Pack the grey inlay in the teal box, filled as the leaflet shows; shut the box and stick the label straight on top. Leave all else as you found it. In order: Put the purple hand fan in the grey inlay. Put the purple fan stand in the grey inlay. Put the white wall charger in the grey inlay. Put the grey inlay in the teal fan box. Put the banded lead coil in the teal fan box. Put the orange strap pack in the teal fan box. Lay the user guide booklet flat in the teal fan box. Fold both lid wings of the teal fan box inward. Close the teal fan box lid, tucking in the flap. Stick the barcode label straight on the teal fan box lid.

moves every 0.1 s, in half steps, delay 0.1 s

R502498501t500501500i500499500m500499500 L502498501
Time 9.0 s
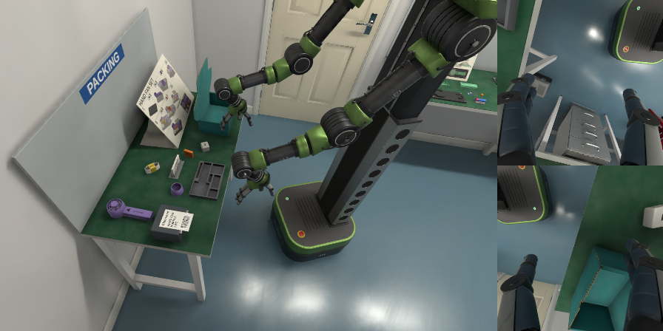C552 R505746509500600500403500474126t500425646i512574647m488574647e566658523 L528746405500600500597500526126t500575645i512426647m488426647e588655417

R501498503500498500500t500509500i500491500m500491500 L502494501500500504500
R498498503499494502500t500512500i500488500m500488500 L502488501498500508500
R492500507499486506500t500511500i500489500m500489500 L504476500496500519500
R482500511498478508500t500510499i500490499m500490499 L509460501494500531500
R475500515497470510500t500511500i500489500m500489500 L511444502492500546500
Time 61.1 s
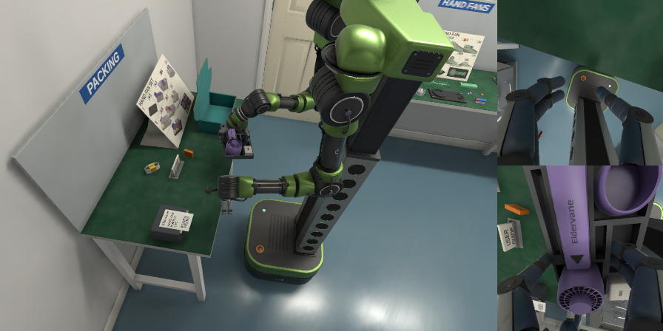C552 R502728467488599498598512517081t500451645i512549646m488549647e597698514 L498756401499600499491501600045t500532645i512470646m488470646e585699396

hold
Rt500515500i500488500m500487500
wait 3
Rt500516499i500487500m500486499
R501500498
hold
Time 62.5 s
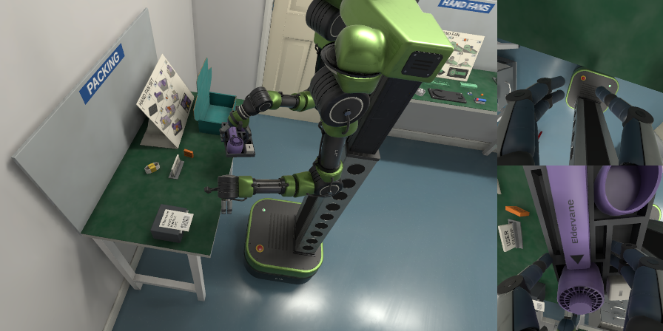C552 R502728469488599499598512517081t500451645i512549646m488549647e596698517 L497756403499600500491500600045t500532645i512470646m488470646e584699399

B522460494
B527452492
B530447491
B530445492
B529447492
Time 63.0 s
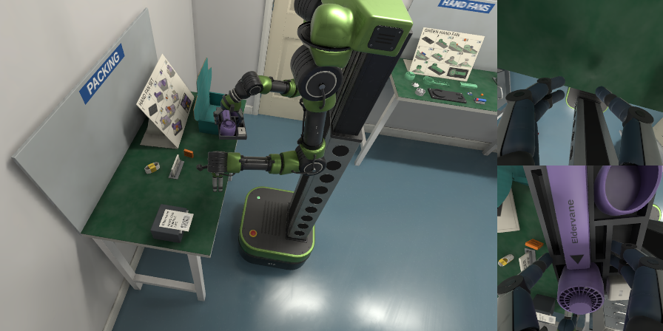C552 R491728500488599498598512514081t500451645i512549646m488549647e588698544 L484756434499600499494501600045t500532645i512470646m488470646e572699426

B527452492
B523459493
B517469495
B511481497
B505492499
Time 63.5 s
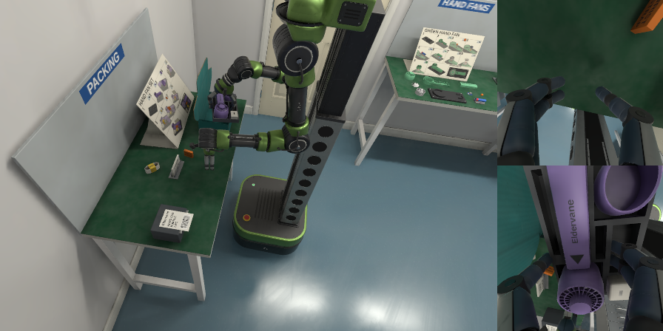C552 R484728524488599498599512512081t500451645i512549646m488549647e581698565 L475756458499600498496502600045t500532645i512470646m488470646e563699447

hold
hold
hold
hold
hold
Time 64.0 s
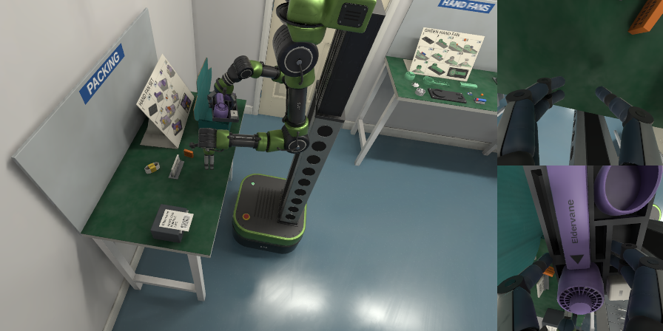C552 R484728522488599499598512512081t500451645i512549646m488549647e581698565 L476756456499600499496501600045t500532645i512470646m488470646e563699448

hold
hold
hold
R503498499
R501502505500502500500
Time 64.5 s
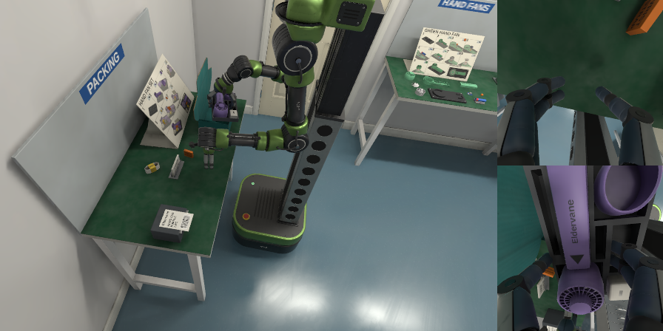C552 R484728523488599499598512512081t500451645i512549646m488549647e581698565 L475756457499600499496501600045t500532645i512470646m488470646e563699448

R500506516500506500500
R495516532500512500500
R493526549500516500500
R488536565500522500500
R486540575500526500500
